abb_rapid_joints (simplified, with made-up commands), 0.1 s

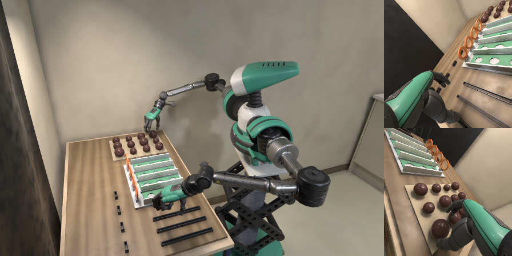R joints -55 107 48 89 133 -45 -55, 536 -358 926, 6 7 -100, 67 74 9, 68, tips 15 5 125, 24 88 126, 7 88 125, -10 40 66, -21 39 60. L joints 86 98 -79 118 91 -46 0, 465 378 978, 9 -3 -100, -94 34 -10, 71, tips 14 -4 125, 24 -90 126, 7 -89 125, -10 -40 66, -21 -39 59. Torso joints 241. Base. Camera 501 1096 1681, -13 -88 -45, -99 12 4
T_ROB_R: MoveAbsJ [-54.5,106.6,47.6,89.1,133.1,-44.5,-55.0], v10, fine, tool0;
T_ROB_R: g_MoveTo 68.0;
T_ROB_R: Set_thumb [15.0,5.2,124.5];
T_ROB_R: Set_index [23.8,88.3,125.5];
T_ROB_R: Set_middle [6.6,88.1,125.3];
T_ROB_R: Set_ring [-10.1,40.3,66.3];
T_ROB_R: Set_little [-20.8,39.0,59.7];
T_ROB_L: MoveAbsJ [85.9,98.5,-79.1,117.7,91.5,-46.1,-0.5], v10, fine, tool0;
T_ROB_L: g_MoveTo 70.8;
T_ROB_L: Set_thumb [14.5,-3.7,124.7];
T_ROB_L: Set_index [24.1,-89.6,125.7];
T_ROB_L: Set_middle [6.7,-89.5,125.1];
T_ROB_L: Set_ring [-9.6,-39.9,65.7];
T_ROB_L: Set_little [-21.4,-39.0,59.3];
Set_torso [241.4];
Set_base [0.0,0.0,0.0];

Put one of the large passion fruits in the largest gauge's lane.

T_ROB_R: MoveAbsJ [-56.5,108.2,45.1,88.1,136.7,-41.1,-58.8], v150, fine, tool0;
T_ROB_R: g_MoveTo 61.3;
T_ROB_R: Set_thumb [15.0,9.3,124.5];
T_ROB_R: Set_index [23.8,84.7,125.5];
T_ROB_R: Set_middle [6.5,83.5,125.3];
T_ROB_R: Set_ring [-10.3,40.2,65.5];
T_ROB_R: Set_little [-21.8,39.0,59.7];
T_ROB_L: MoveAbsJ [85.6,98.4,-79.4,117.5,91.3,-45.7,-0.5], v20, fine, tool0;
T_ROB_L: g_MoveTo 70.9;
T_ROB_L: Set_thumb [14.7,-3.4,124.5];
T_ROB_L: Set_index [24.0,-89.7,125.7];
T_ROB_L: Set_middle [6.6,-89.5,125.1];
T_ROB_L: Set_ring [-9.7,-40.1,65.0];
T_ROB_L: Set_little [-20.8,-39.1,58.4];
Set_torso [244.0];
Set_base [-0.1,-0.1,0.0];
